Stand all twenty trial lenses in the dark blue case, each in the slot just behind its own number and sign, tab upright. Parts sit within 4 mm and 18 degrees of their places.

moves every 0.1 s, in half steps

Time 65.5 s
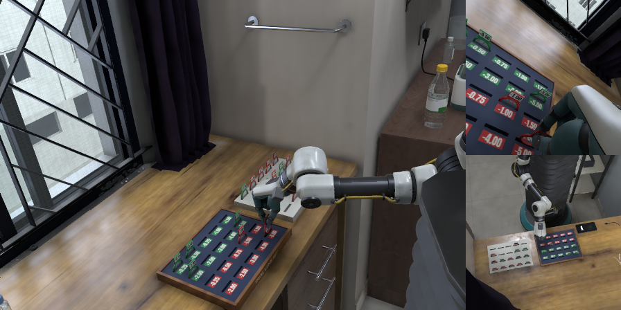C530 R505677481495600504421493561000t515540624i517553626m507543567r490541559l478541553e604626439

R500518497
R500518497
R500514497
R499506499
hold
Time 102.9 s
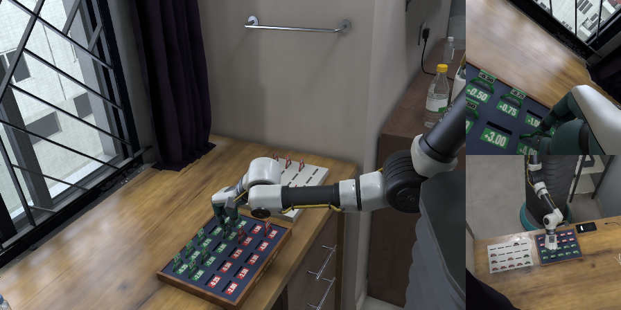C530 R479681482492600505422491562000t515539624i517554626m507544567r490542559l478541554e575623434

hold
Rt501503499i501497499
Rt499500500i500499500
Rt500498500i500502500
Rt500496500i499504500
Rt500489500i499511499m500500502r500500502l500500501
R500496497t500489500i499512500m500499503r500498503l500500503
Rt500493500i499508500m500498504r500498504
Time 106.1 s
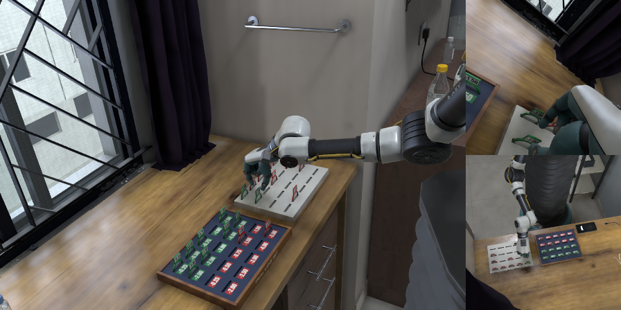C530 R501675519493600504422492562012t515528624i515566625m506544574r490540566l478539560e592615461

hold
hold
hold
R501520499499500499500t500505500i500495500
R501540499
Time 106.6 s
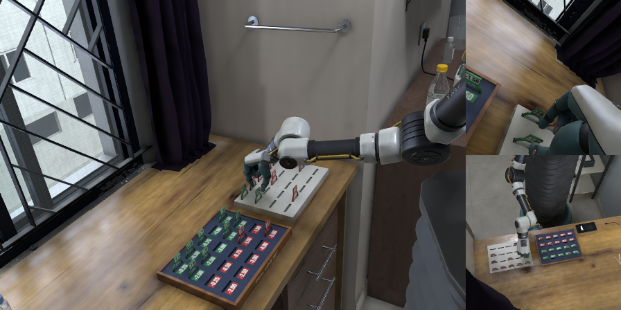C530 R501677519494600504422493562009t515530624i515564626m506544574r490540566l478539560e591615460

R500536497t500505500i501494500
R499512499t500504500i501494500
R500498500501500499500t500504500i501495500
Rt499504500i500494500
Rt499504500i500494500
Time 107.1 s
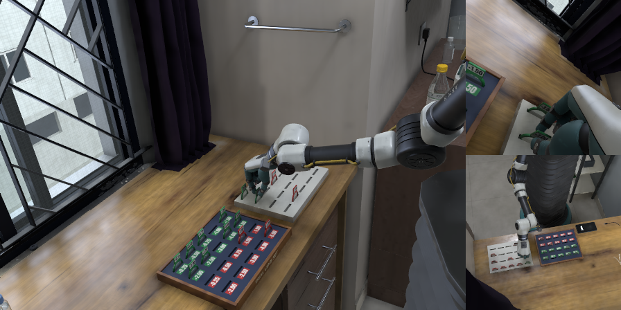C530 R501681519495600504422494562000t515536624i516556626m506544574r490540566l478539560e588616459

Rt500505500i501494500
Rt500505500
Rt501502499i501496499
Rt501506497i501492497m500500498r500500498l500501498
R500494497m501500497r500500497l501500497
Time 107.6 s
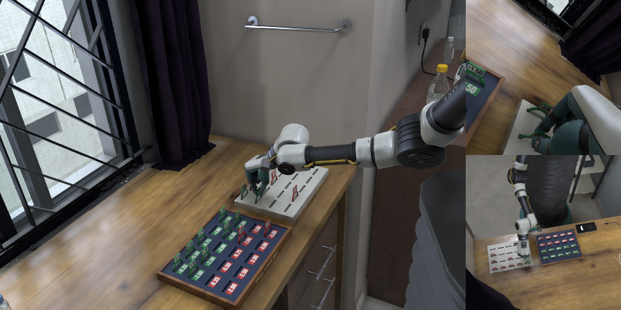C530 R501681519495600504422494562000t515538624i517552626m506544573r490540565l478539559e588616459

R500482497t501507498l501500497
R500468497m500500497r500500497l501500498
R500446497m500500497r500500497l500500498
R497432494i501493498m500500497l500501498
R485428481
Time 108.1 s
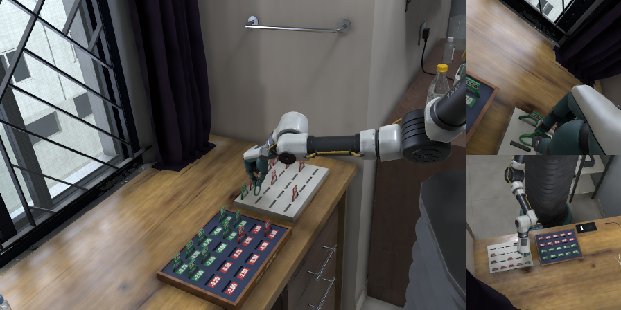C530 R501671519495600504422493562000t515539624i517553626m506544568r490540561l479540555e591614461

R469440466m500500498r500501498l500501498
R445460445
R429476430
R419488420
R419494420
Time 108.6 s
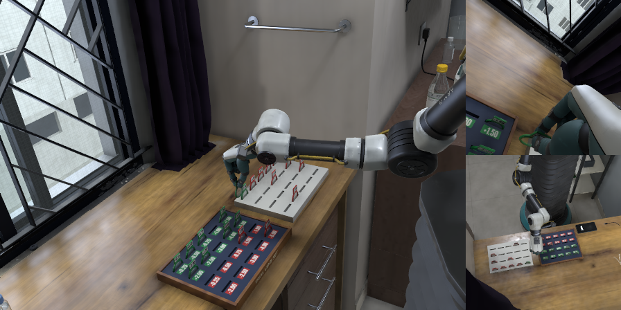C530 R486664504495600504422494562000t515538624i517552626m506544567r490541559l478540553e582617454

R420500418
R425508423501500501500
R437524436
R452540449
R474546469
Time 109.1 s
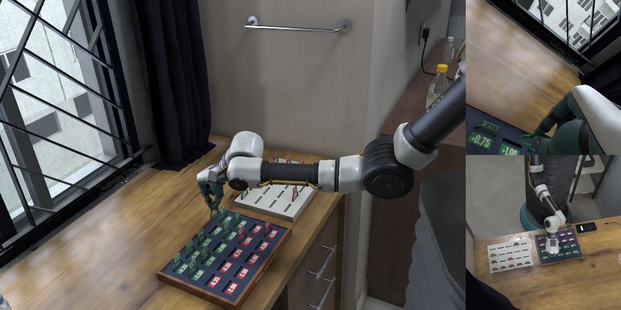C530 R470670489495600504422493562000t515538624i517552626m506544567r490541559l478540553e566618439

R488542484
R497526494
hold
hold
hold
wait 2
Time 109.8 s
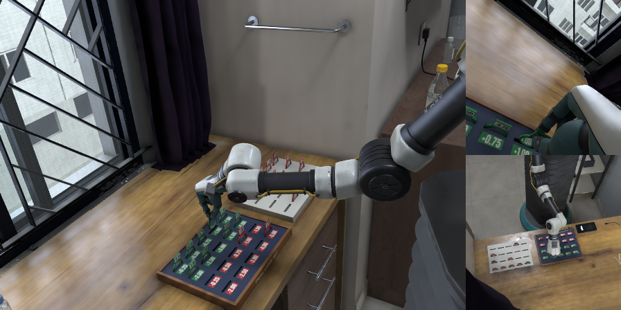C530 R469675488494600504422493562000t515538624i517552626m506544567r490541559l478540553e563617437

R503496500
hold
hold
hold
R500498500
R499502499
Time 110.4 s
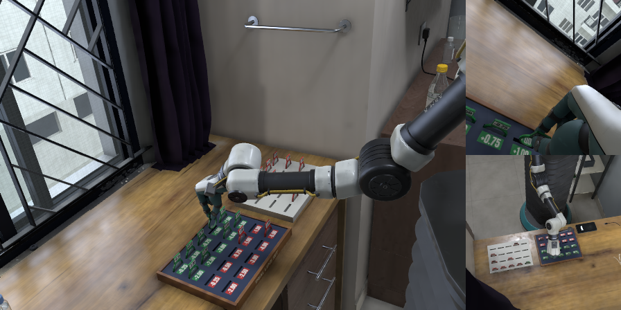C530 R469675488494600504422493562000t515538624i517552626m506544567r490541559l478540553e563617437

R497506500
R497510500
R500514500
R501516499
R503516497
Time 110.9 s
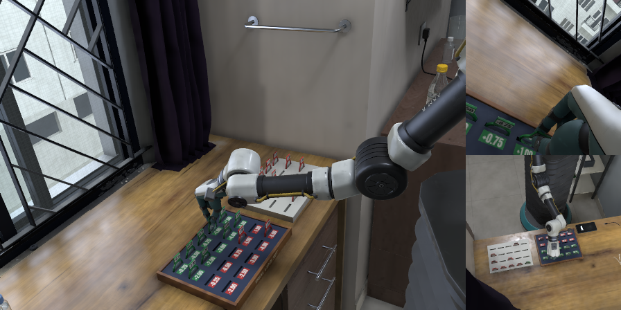C530 R468679488494600504422493562000t515538624i517552626m506544567r490541559l478540553e561616437

R502512496
R502506496
hold
hold
R501496499t501505498i501495498r500501500
Rt500502500i500498500
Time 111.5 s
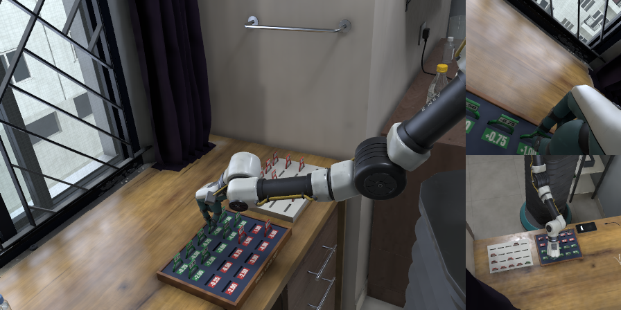C530 R468681488494600504422493562000t515538624i517552626m506544567r490541559l478540553e561616436

Rt500499500i500501500r500499500
Rt500497500i500503500r500499500
Rt500495500i499505500
Rt500487499i498515499m500500503r500500502l500499502
Rt500491500i498512500m500500505r500500504l501498503
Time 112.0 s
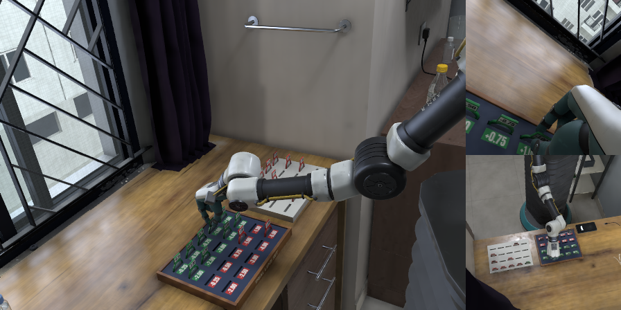C530 R468681488494600504422493562004t515532624i516558626m506544567r490540560l478540554e560616436

Rt500495500i499508500m500500505l501498503
Rm500499503r500501503l501499503
Rm500500502r500500502
R501492499t500501500i500499500m500500502r500500502
R503470500r500500502l500500501
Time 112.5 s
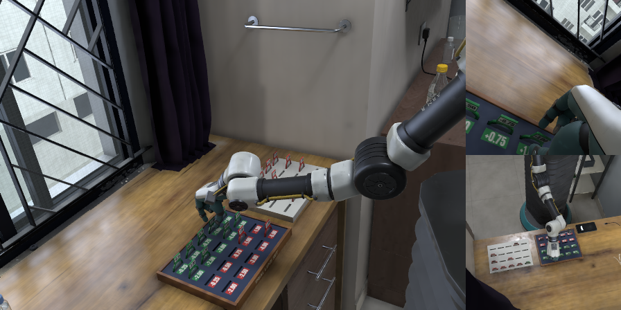C530 R468680488494600504422493562012t515528624i515566626m507543573r490540565l479538558e561616437

R506446503r500500502
R515440522l500501501
R530450543
R547468571
R555482588
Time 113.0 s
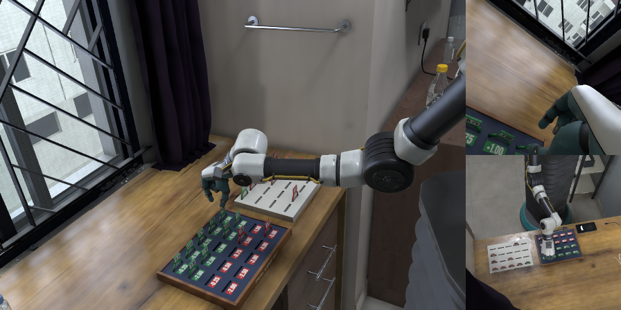C530 R475670498494600504422493562012t515528624i515566626m507543574r490540566l479539559e567617443

R562494598
R562496598
R563498597
R562498595
R562502595
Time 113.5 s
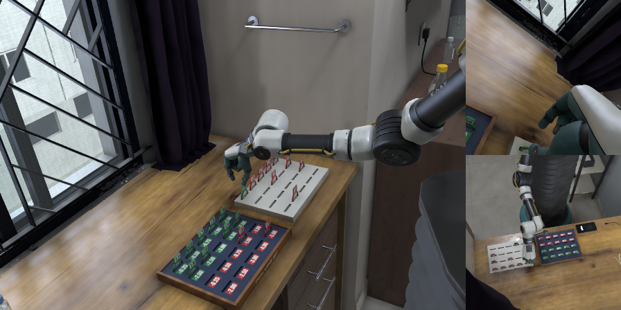C530 R489670523494600504422493562012t515528624i515566626m507543574r490540566l479539559e576612458

R561508594
R547516574
R531522548
R515516519
hold
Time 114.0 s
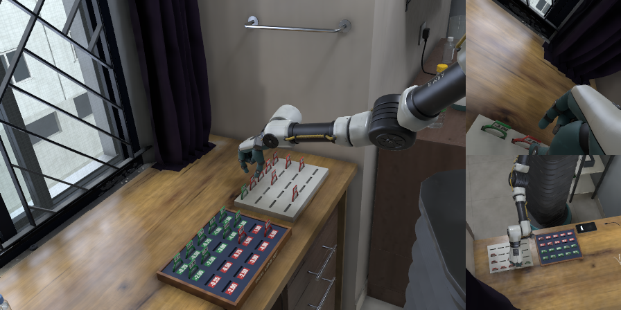C530 R498675537494600504422493562012t515528624i515566626m507543574r490540566l479539559e576607466

hold
R502496496
hold
R500510497t500505500i501494500
R500532497499498501500
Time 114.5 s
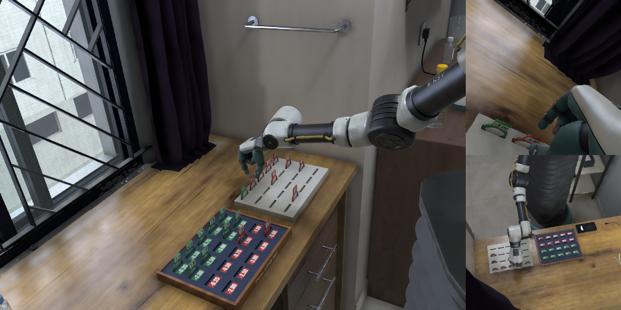C530 R498676537494600504422493562008t515530624i515563626m507543574r490540566l479539559e575607465

R502538496t500505500i500494500
R502522496t500505500i500494500
R502502496t500504500i500494500
Rt500505500i501493500
Rt500505500i501494499
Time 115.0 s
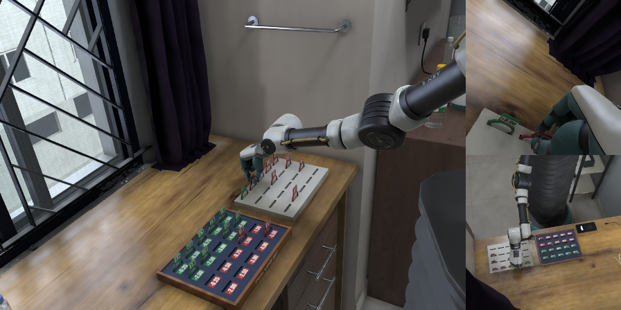C530 R498681536494600503421493561000t515537625i516554626m507543574r490540566l479539559e570605464

Rt500505500
Rt500501499
Rt500506498i501493498m500500499r500500498l500500499
Ri501492498m500500497r500500497l500500497
Rt501506498
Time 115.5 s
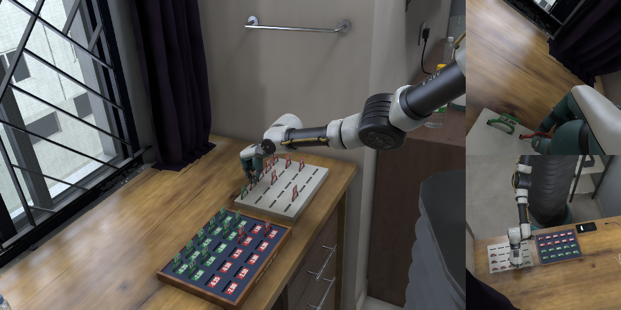C530 R498681536494600503421493561000t515538625i516552626m507543572r490540564l479539557e570605464

R502488496m500500497r500500497
R502474496m500500497r500500497l501501498
R503454497m500500497
R503436494i501495498m500500497r500501497l500501498
R502428482
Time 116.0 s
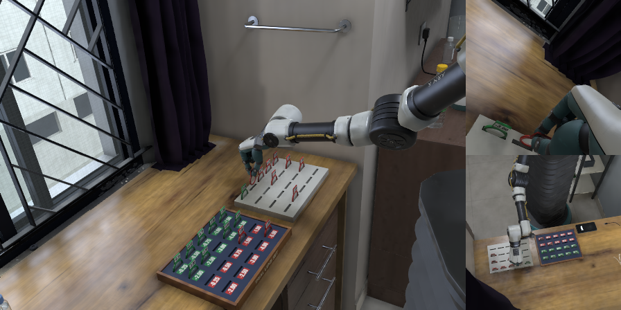C530 R498673536494600504421493561000t515537625i517551625m507544568r491541560l479540554e576607466

R503432462
R505448435
R503468410
R502484391500500500500
R502492385
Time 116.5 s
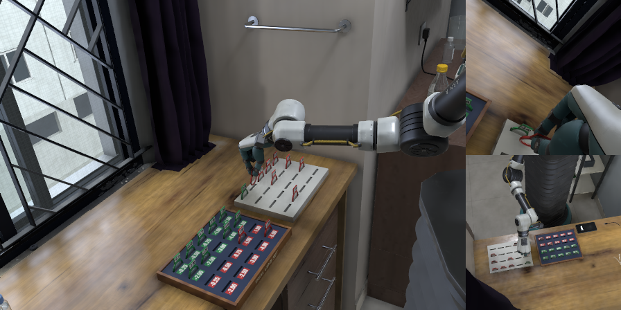C530 R498664517494600504422492562000t515536625i517550625m507544567r491541559l479540554e591612464

R504494387
R502496388
R502498388
R501498387
R502500388
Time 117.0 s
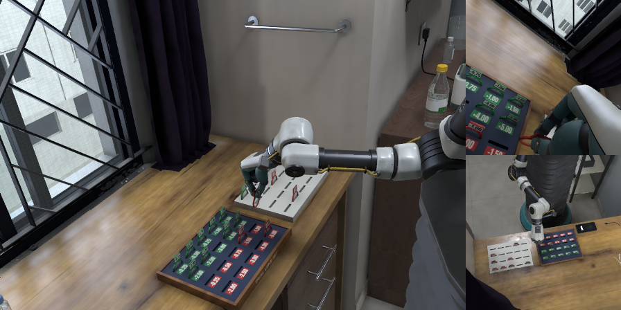C530 R499663490494600504422492562000t515536625i517550625m507544567r491541559l479540554e598621450

R501502387
R502516397i500498500m500501499
R501534417
R500546445
R501550469t502507498i501495498
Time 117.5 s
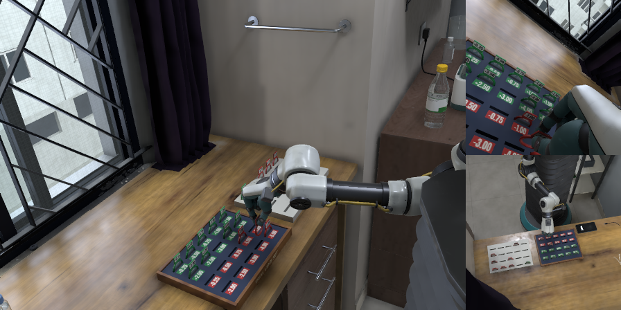C530 R499671470494600504421493561000t515538624i516552626m507544566r491541559l479540554e598628430

R502536487
R502520496
hold
hold
hold
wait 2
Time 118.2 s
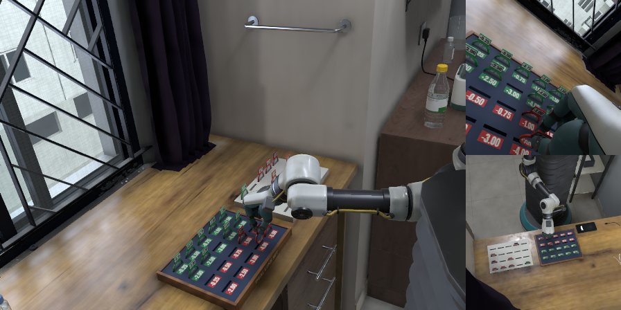C530 R499674470494600504421493561000t516538624i517552626m507545566r491541559l479540554e598629428

R499496499
hold
R499498499
R499498499
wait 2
R499502499
R496508501
R494512503
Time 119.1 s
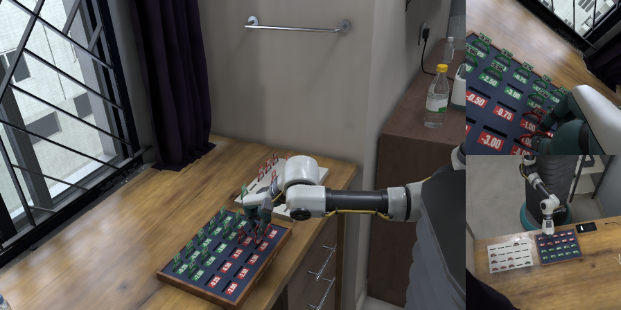C530 R499675470494600504421493561000t516538624i517552626m507545566r491541559l479540554e597629428

R496512501
R499514499
R502516496501500501500
R502516496
R502516496501498501500
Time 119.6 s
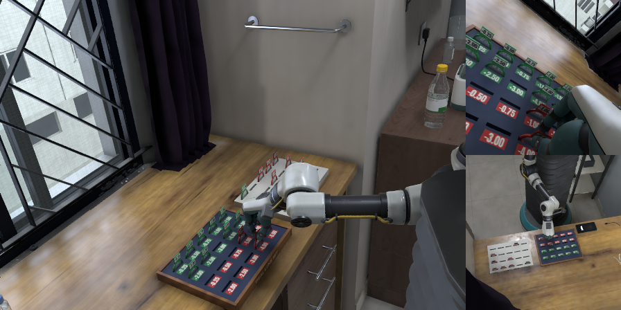C530 R498680470493600504421492561000t516538624i517552626m507545566r491541559l479540554e597629427

hold
hold
R500498500
hold
hold
hold
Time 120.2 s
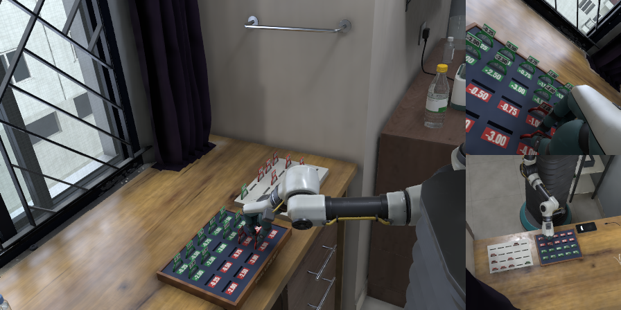C530 R499681470493600505421492561000t516538624i517552626m507545566r491541559l479540554e597629427

Rt500505499i500496499
Rt500502500i500498500
Rt500499500i500501500
Rt500496500i500503500
Rt500495500i499508501
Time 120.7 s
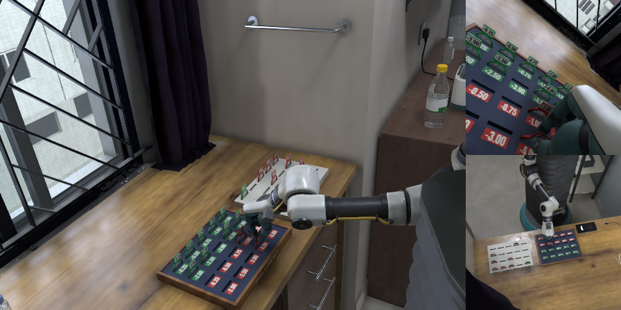C530 R498681470493600505421492561000t515535625i517552626m507544566r491541559l479540554e597629427

Rt500488500i498515499m500499504r500500502l500500502
Ri498516499m500499505r500498503
Rt500495500i499509498m500500506r500498503
Rm500500502r500499503l500500502
Rt500502500i500500501m500500502
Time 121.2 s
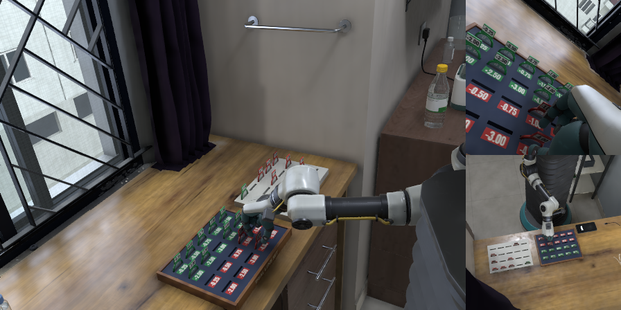C530 R499681470493600505421492561014t515527625i515567625m507544572r491540563l478540557e597629427

R500492497m500500502r500500502l500500502
R499470499i500499500r500500502
R498446504l501499502
R496440525
R494450552
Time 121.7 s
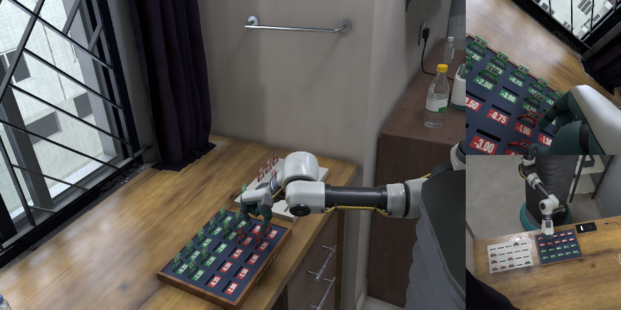C530 R498673473493600505421491561012t515528625i515566625m507544574r491540565l479539559e597628430

R489468582
R486482601
R485492613
R484496614500502500500
R484498611
